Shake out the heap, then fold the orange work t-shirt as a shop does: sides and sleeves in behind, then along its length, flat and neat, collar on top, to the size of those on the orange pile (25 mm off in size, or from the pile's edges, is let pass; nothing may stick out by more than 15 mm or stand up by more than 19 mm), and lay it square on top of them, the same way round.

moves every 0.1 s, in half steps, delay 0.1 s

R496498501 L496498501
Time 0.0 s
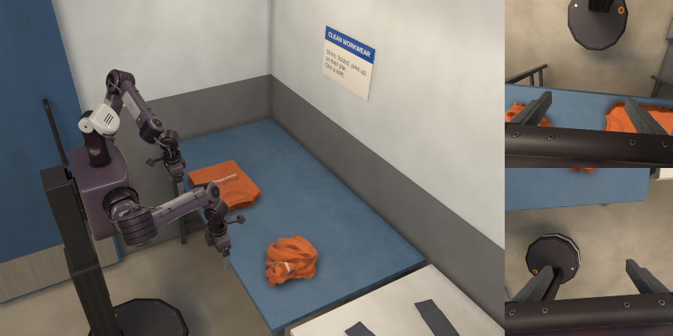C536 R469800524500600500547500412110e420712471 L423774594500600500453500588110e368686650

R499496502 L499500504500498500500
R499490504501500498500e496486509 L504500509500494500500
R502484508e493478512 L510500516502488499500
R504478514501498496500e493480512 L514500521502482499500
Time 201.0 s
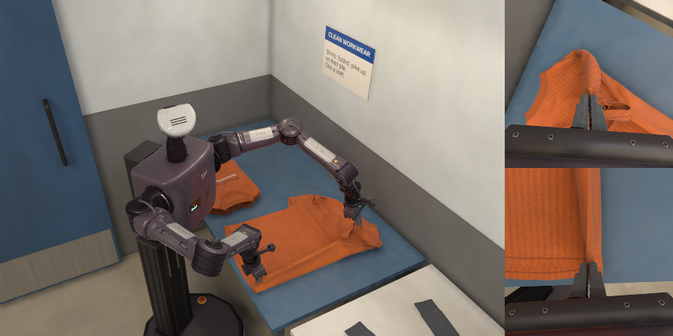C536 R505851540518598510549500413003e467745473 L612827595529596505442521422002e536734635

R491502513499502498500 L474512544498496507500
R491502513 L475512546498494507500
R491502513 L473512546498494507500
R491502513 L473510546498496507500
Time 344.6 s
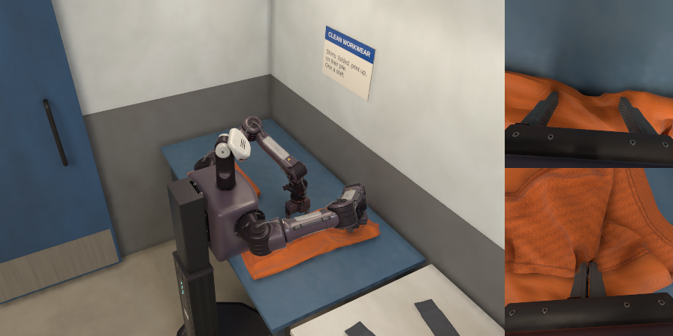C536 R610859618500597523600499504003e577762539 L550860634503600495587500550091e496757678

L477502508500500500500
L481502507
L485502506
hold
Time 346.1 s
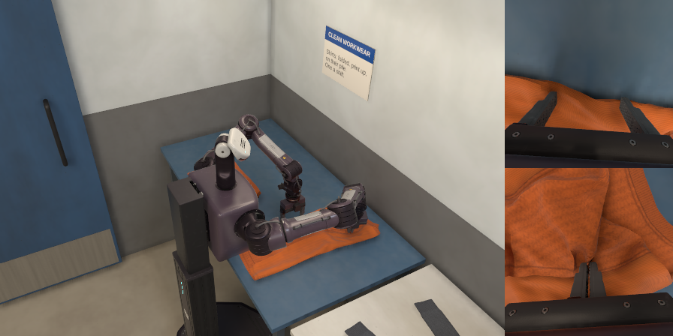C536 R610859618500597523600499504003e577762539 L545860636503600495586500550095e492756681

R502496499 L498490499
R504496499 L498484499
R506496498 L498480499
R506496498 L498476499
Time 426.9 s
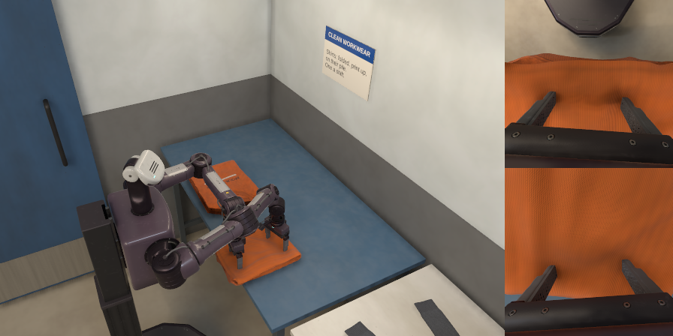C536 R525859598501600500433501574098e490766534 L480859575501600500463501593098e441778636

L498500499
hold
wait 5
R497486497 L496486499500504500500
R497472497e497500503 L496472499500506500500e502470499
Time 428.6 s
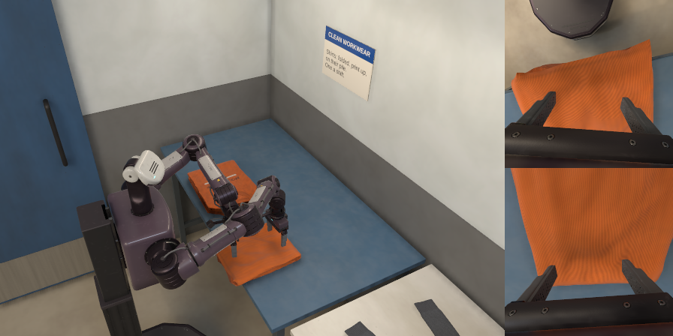C536 R524844591501600500452500588099e494756525 L477844579502600500487500599098e437755637

R497490464500536500500e512484468 L489488515499520498497e480478509
R497490464500534500500e511488470 L490488517499520496500e477490516
R499490463500534500500e509486471 L490490517499520496500
R497490464501534502500e507484471 L489490515499520498500
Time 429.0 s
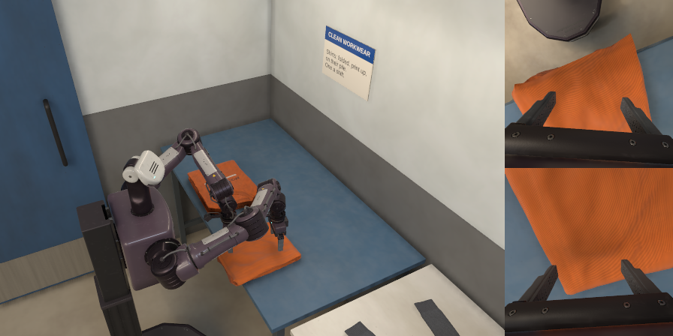C536 R524841583501600500478500598096e498753516 L475841583504600499503501600095e432749640

R497490466501534502500e507490471 L489490515499520498500
R497490466500534500500 L489488515499520498500
R497488464500534500497e507494471 L490488517499520498500
R495488464501534502500e503486470 L490490517501522498500
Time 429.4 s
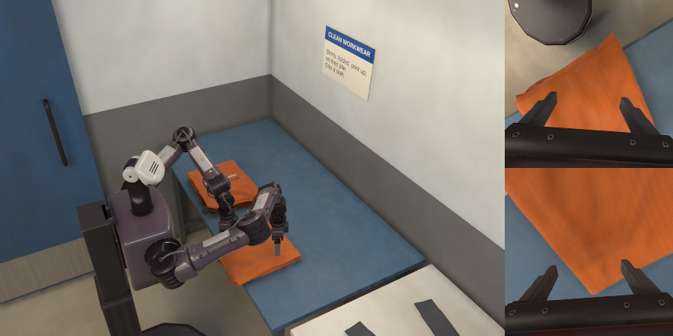C536 R524839576500600500505500600096e500750508 L473839587505600497519502598095e427748643

R483492467502534499500e506492467 L490492517503524497497
R470496471503534497500e508500461 L492496517504528499500
R464498472503534497500 L494498516506530498500
R462496473503534497500 L494498516508530498500
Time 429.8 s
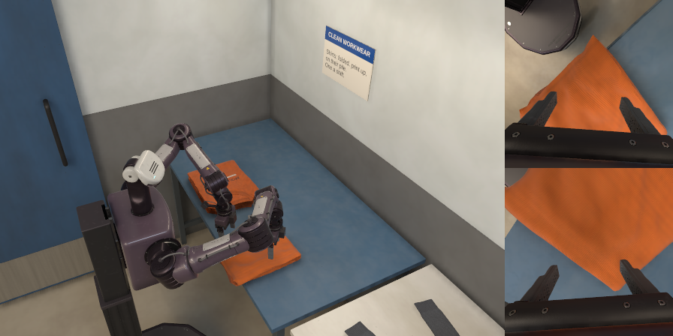C536 R519838569502600502531498595093e501747499 L472838591506600498538499592094e423747646

R462496473503534497500e502496467 L494496516506530498500
R462498473503534497497e498488469 L494496516506530498500
R462498473504534499500e499492471 L492498517506532498500
R462498475506536498500e501500471 L494498518508532498500
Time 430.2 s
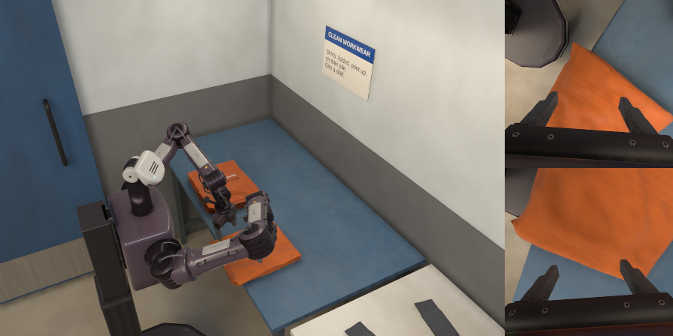C536 R511838563505600504555494583093e502746490 L471837595507600501559495580092e420745647

R462498475505536497500 L496496517507530496497
R462498473503534497500 L494496516505530497500
R462496473503534497500e495492481 L492498517506530498500
R462498473503534497500e492482484 L494498516506530498497
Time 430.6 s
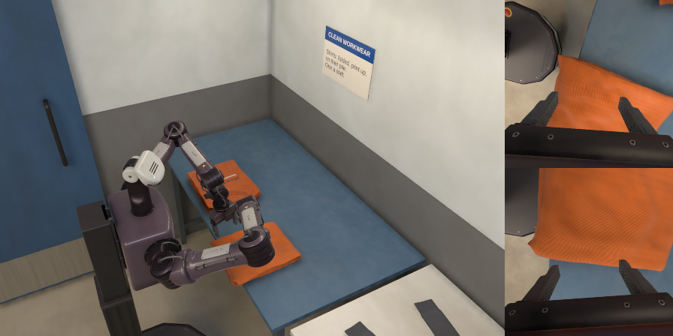C536 R503837557508599506575490565090e502747483 L470837598510599504577490563089e417744648

R467498476503530497500e495488487 L495498514506528498500
R472498478504526499500e497496488 L495498512506524498500
R477498483502520499500e500500492 L496498509504518499500
R482498488500512500500 L498498507502512499500
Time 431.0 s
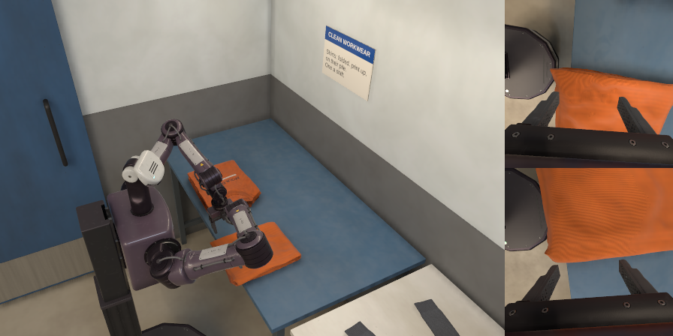C536 R497837552512599507587486547090e500744479 L469837602512599506588487546088e415743649

R490500494500506500500
hold
L498498499502500499500
hold
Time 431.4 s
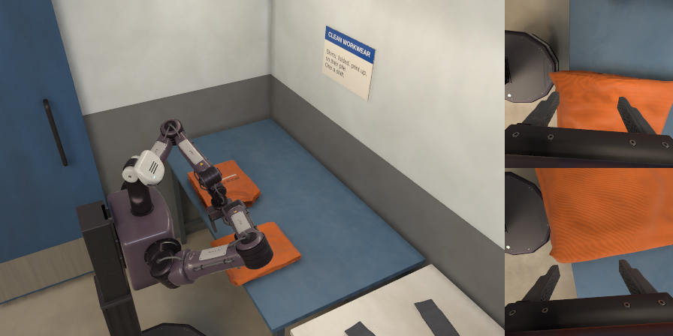C536 R495837551512599506589486543090e500744479 L469837603512599506589486543088e414743650

B499500500
R498498499 B492500500
B480500500
B467500501
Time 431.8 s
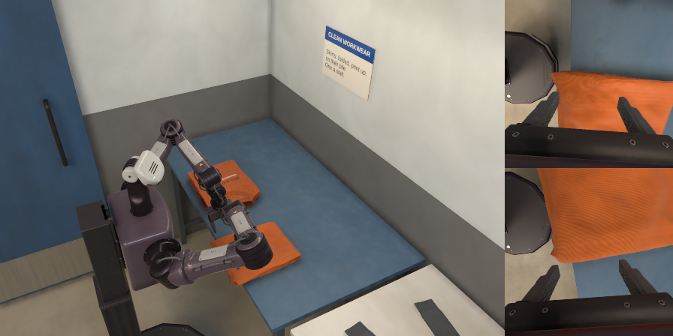C536 R494837551512599506589487543090e499744478 L467837602512599506589486543088e413743649

B455501501
B446501501
B441501500
B441501500
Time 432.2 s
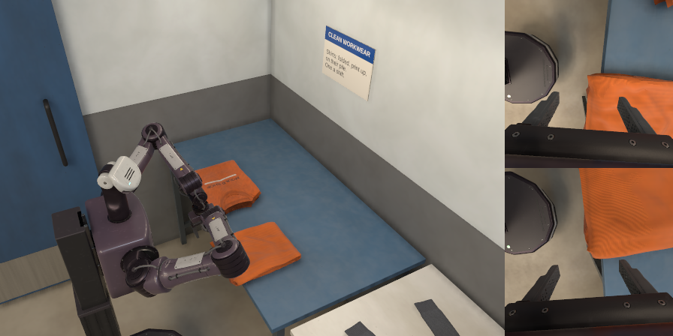C536 R473837541512599506589486543090e482744470 L447836593513599507589486543088e395743641

B443501501
B448500501
B456500501
B468500500
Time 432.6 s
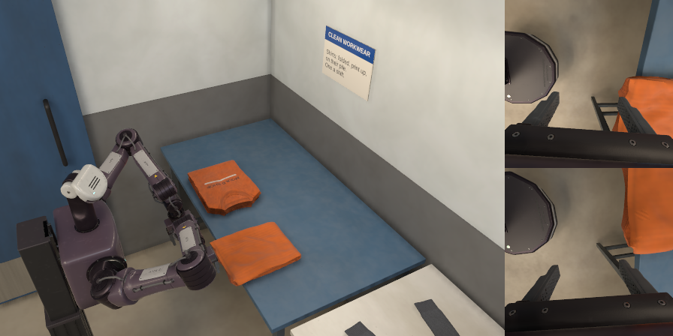C536 R453837532512599506589486543090e459744460 L427837583513599507589486543088e372743630

B481500500
hold
hold
hold
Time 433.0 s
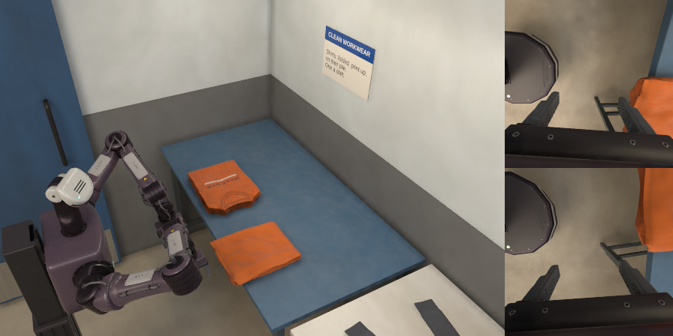C536 R445837528512599506589486543090e451744456 L419837579513599507589486543088e364743626

hold
hold
hold
hold
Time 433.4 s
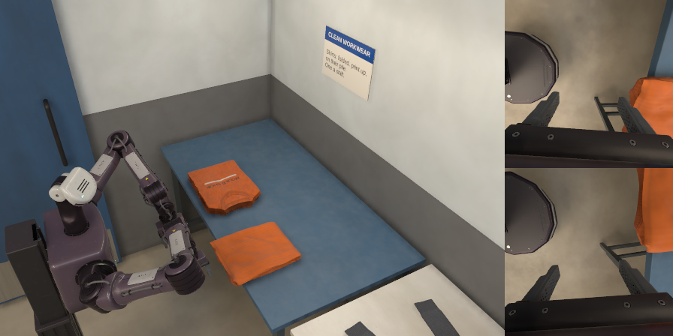C536 R445837528512599506589486544090e451744456 L419837579512599507589486543088e364743626

hold
hold
hold
R500502500503500497500 L499502498501500496500
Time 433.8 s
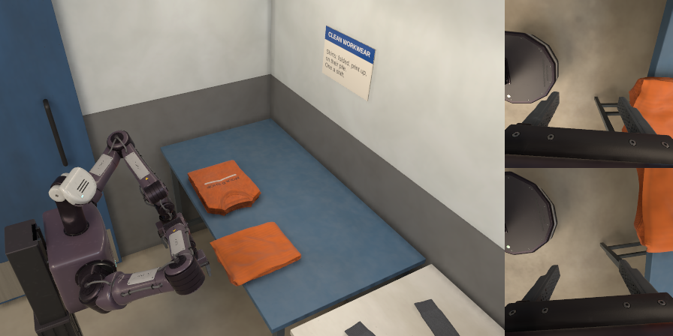C536 R446837528512599506589486543090e451744456 L419837580512599507589486543088e364743626

R502508501508498492500 L504508499501502489500
R506516500513496488500 L510516497502502483500
R511522503517496485500 L514522496502504477500
R513526503520496480500 L518526497501504473500
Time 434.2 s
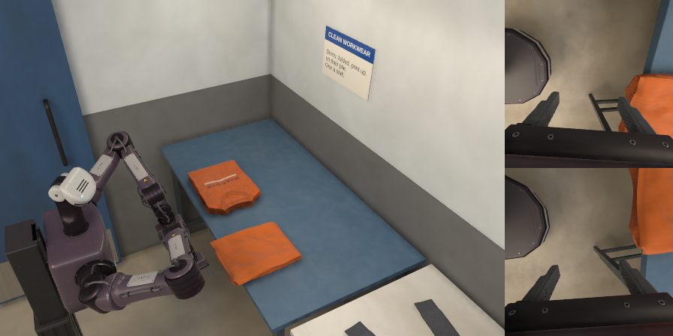C536 R447840529518597514587477544090e451746453 L421840579522597508588477542088e363745627

R514528505521494478500 L520528497503504470500
R514528505523494477500 L518530497502506468500
R514528505523494477500 L518528497502506467500
R514528505524494479500e501536463 L517528495502504467500
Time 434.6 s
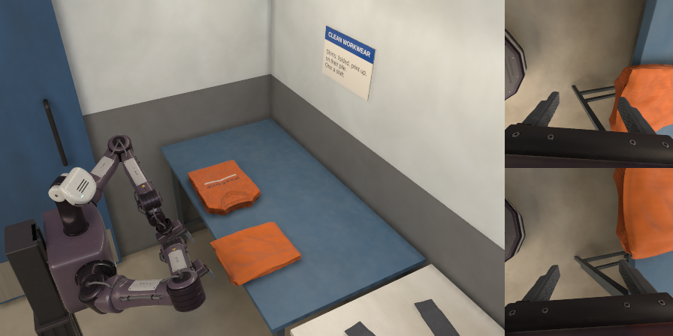C536 R450846530533589531580456542090e453752447 L425846579544590508582457538088e361751631

R512526505524494479500e497542455 L519528495502504468500
R512526505525494477500e493562442 L519528495502506468500e467564525
R512526505523494477500e484574430 L517524495504506468500e451576527
R516518506519496478500e482566439 L517518504506504469500e447566520
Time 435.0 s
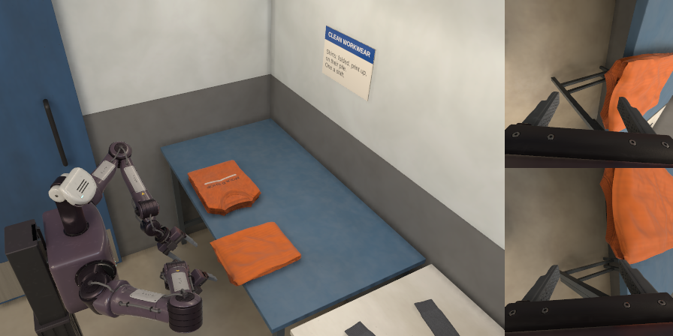C536 R453852532543578546571439536090e452762438 L429852578562578507572440534088e357762635

R519512508517496477500e483550459 L519514508507504473500e460550514
R518510512515496478500 L519510510508504475503
R520510511513496478500e502540501 L521510511509504477500e506528498
R522510513513496478503e505544511 L522508515510504475504e521536493
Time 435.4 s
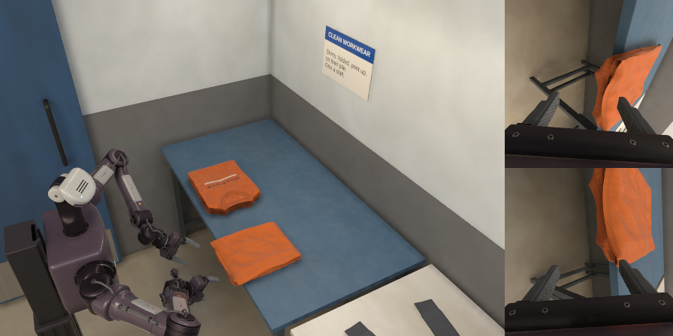C536 R457856534555562556557423529090e450773429 L434856580578562510558423528088e349773638

R524510512516496475500e509548529 L522510513511504472500e538544488
R522510515518494473504e512556536 L524510514513504470500e543556483
R524510512517494471500e505564536 L524510514512504468500e534566481
R522510515517496471506e498570532 L524510512512506468503e522570480
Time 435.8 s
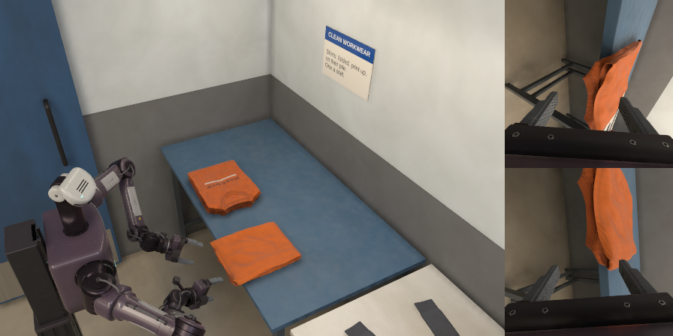C536 R463859536563544564541411522092e451784434 L439859583589545512542411520092e356783636

R521508515517496471500e493570527 L523508510514506467500e513568478
R520508513517496471500e487566522 L521508511512504468500e505568478
R520508511516496473500e484560517 L519508510511504470500e499560480
R517508508515496478500e482552511 L515508509510502475500e495552481
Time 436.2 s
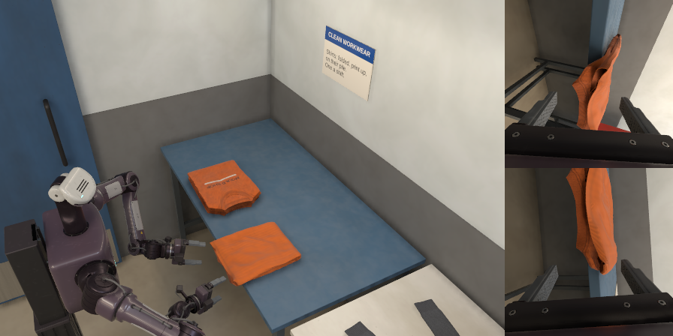C536 R468861539568524570522403512096e449799439 L444861586596524512523403511095e358798632

R512504507512498482500e486538508 L512504507508502481500e494538485
R507502504507498488500e489528505 L507502504505502488500e494524491
L502500501502502493500
R500500500501500498500 L500500500501500498500
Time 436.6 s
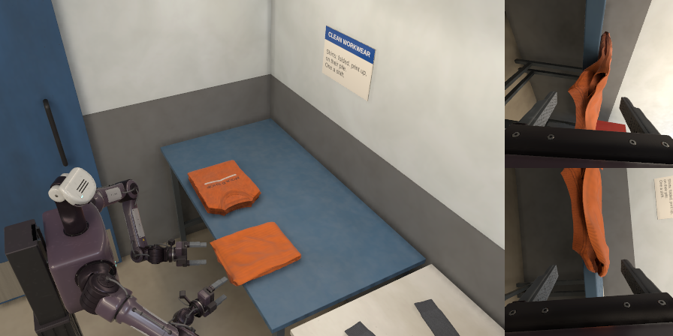C536 R471863541568508573508400504096e446808441 L447863588599509511508400504095e357806629

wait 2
R498498499
hold
R500498500 L500498500
R505498505 L505498503e494500502
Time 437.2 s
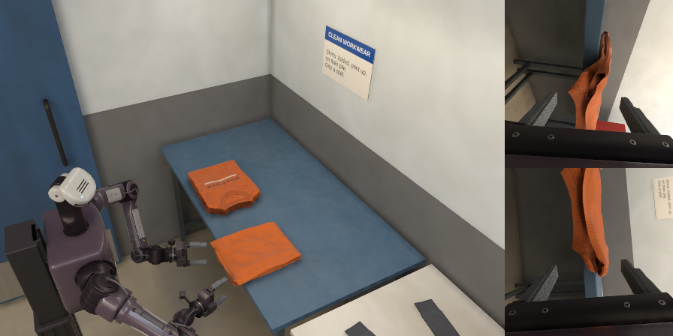C536 R471863541568508573508400504096e446808441 L447863588599508511508400504095e357807628

R512498507e494504493 L512498507e490502503
R518498512e491508488 L517498510e492502502
R522498513e491508490 L522498513e492500502
R527498516e495506497 L526498514e490502503
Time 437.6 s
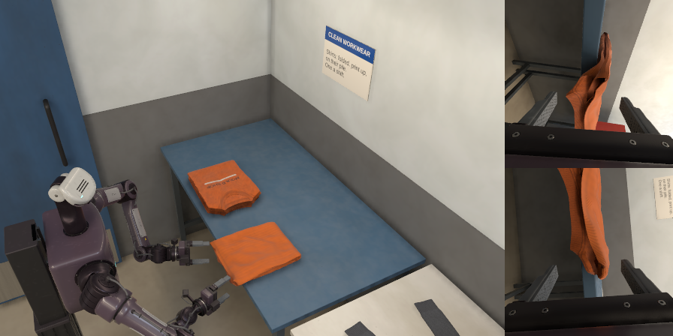C536 R474863543568508573508400504096e445809440 L451863589599508511508400504095e355807629

R529498517 L529498515e494502502
R528498520498500501500 L529498517
R528496520 L529496517
R525498516 L526496514
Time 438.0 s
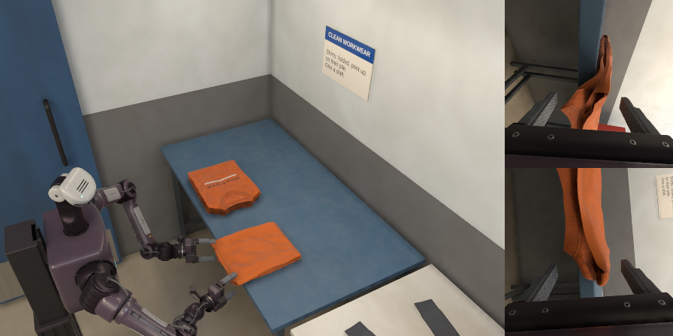C536 R480863547568508573508400504096e445810440 L456863593599508512508400504095e354808629

R520498511 L521496509
R513498509 L514498507
R508498506 L507498504
hold
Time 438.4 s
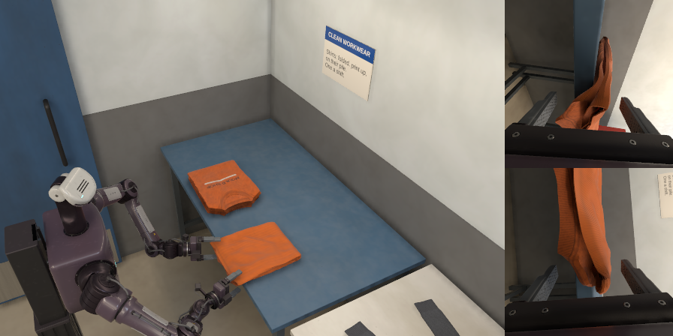C536 R485863550568508573508400504096e446809442 L462863596599508511508400504095e356807629

hold
hold
R499494498501500502460 L500496500498500501460
R499490498502502501460 L500492500498500501460
R499490498502502499460 L498490499500500500460
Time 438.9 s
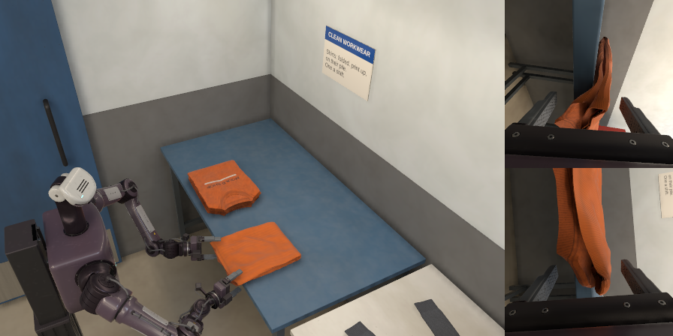C536 R486862550568509573508400504096e446809442 L462862596599509511508400504095e356807629

R498494499 L498492499
R499492498 L499494498499500498460
R498494499500500500460 L499494498499500498460
R498494499500500500460 L498494499500500500460
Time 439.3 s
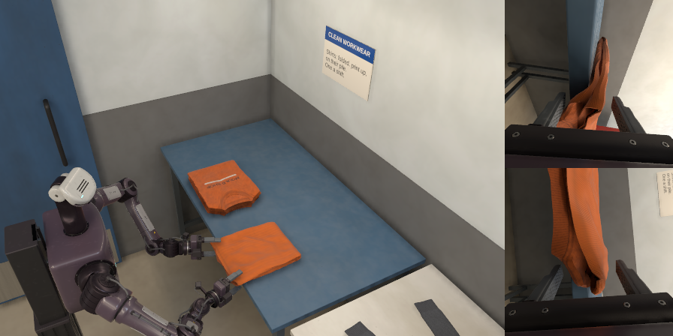C536 R486861550569508572508400503073e446809442 L462861596599508511508400505062e355806629

R498496499500500500460 L498494501500500500460
R498496499500500500460 L498498501500500500460
R498498501500500500460 L498500499500500500490
R500498500499500498490 L498500499500500500490
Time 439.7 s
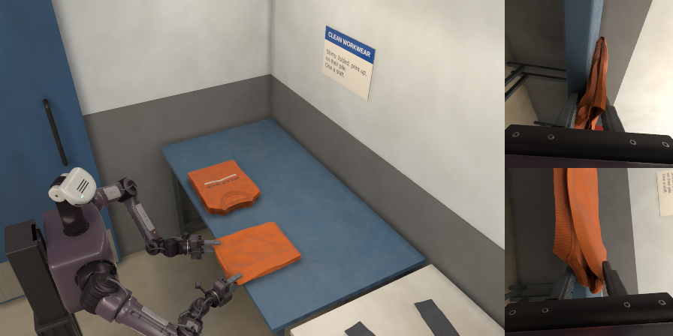C536 R485860550569508572509400504033e446808441 L462860596599508511508400505025e355806630

R500498500499500498491 L500498500502500499493
R500496500500500500495 L498498501500500500493
R500500500500500500494 L498498499500500500490
R500500500500500500490 L499500498500500500490
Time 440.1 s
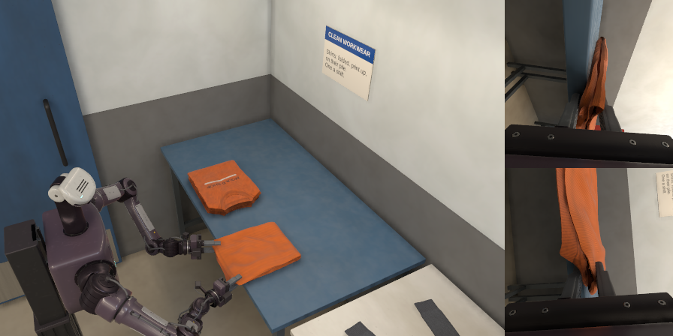C536 R485860550569508572508400504023e446808441 L462860596599508511508400505030e355806630

R498500501500498500490 L499500498500500500490
R500496500500500500493 L498496501500500500495
R500498500500500500493 L498500501500500500491
R500498500500500500493 L500498500500500500490
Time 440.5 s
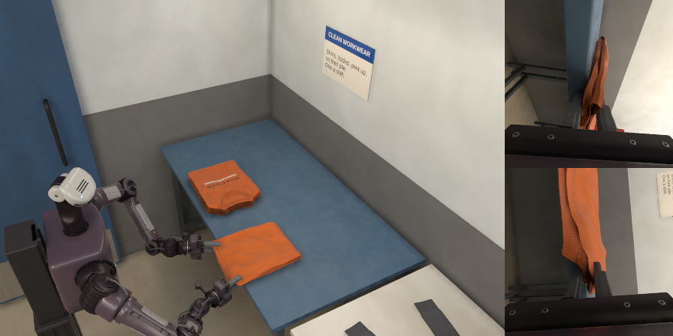C536 R485860550569509572508400504013e446808441 L462860596599508511508400504020e355806630

R500496500502500499495 L499498498500500500495
hold
L498500501500500500495
hold
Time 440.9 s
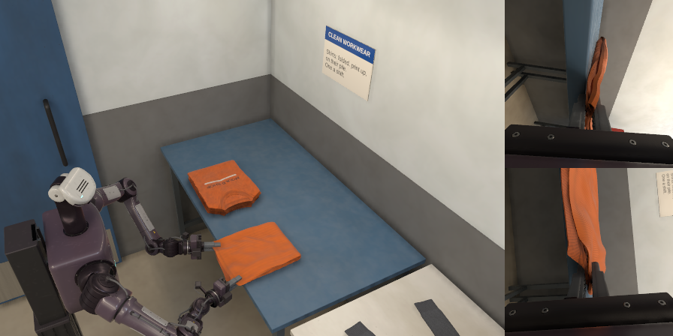C536 R485860550569508572508400503008e446808441 L462860596599508512508400505008e355806629

hold
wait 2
R499494498497500503500 L498494499499500504500
R498486499495500505500 L498488499498500507500
R495478497494498510500 L493478498495500512500
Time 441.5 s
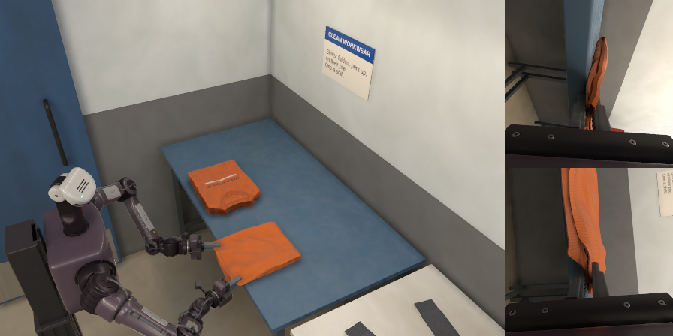C536 R486860550569510572510401504008e446808440 L462860596599510511509401505008e355805630

R494474493491498515500e508458475 L493470498494500516500e485458522
R495464495490498519500 L493464498492500519500e479448524
R495460497489500521500 L496460499489500521500
R498458501489500521500 L500456500489500521500
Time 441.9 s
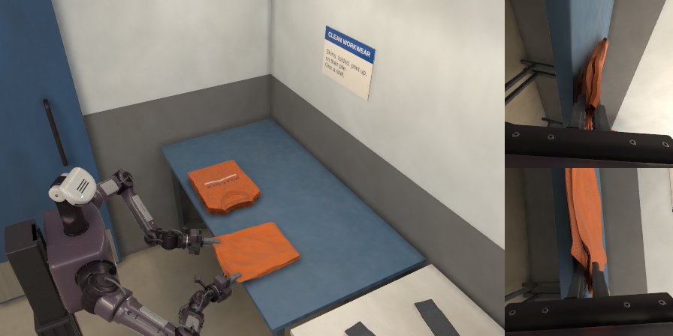C536 R485854549566521572520403510008e448799435 L461854596597521511520403510008e351797634

R501456502489498521500 L502454499489500521500
R502454501489500521500 L502456501489502521500
R502454501487500522500 L502456501489502521500
R501456502487500522500 L500456500490500523500
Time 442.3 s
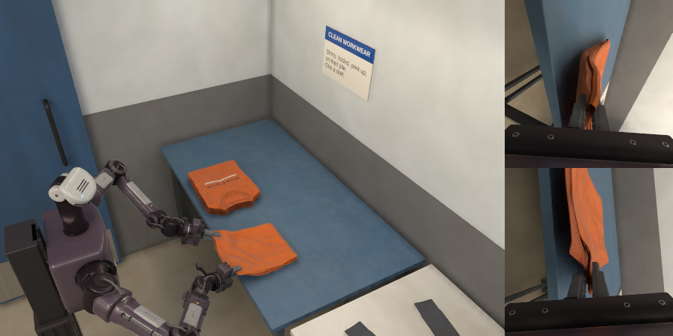C536 R485844550562537569535408518008e447789428 L462844596592537508535408518008e344786638

R502458499488500524500 L501456502490500523500
R504458501488500524500 L503456503490500523500e515462500
R507456502489500521500 L505458505490500523500e524462498
R509456504489500521500 L510456506489500521500e529466499
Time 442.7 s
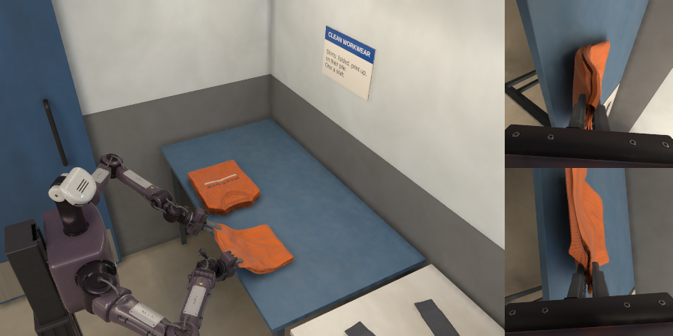C536 R486834550554553566550417525008e448782428 L463834596585552504550417525008e343778639

R512456505489500521500 L512456507489500521500
R512454507489500520500 L510454508491500521500
R512454507489500520500e519464541 L510454508491500521500
R512454505489500520500e515458542 L512454507491500521500
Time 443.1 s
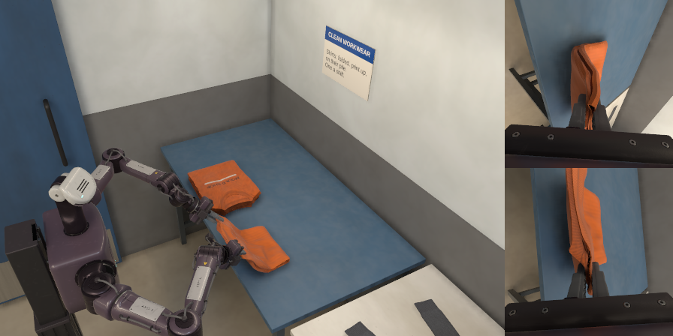C536 R489825552545565561562428532008e452775434 L466825598576565500562428531008e349771638

R512454505489500520500e513468540 L512454507491500521500
R512454507490500517500e511470543 L512454507492500519500
R513454509491500515500e509468543 L514452507493500514500
R512458507493500514500 L512460507493500514500
